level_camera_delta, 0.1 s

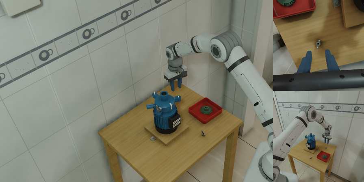R 81 1111 1280, 0 100 0, -87 0 -49, 32. Base. Camera 1210, -7 65 75, 99 11 0

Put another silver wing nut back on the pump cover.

R501534502500495500500
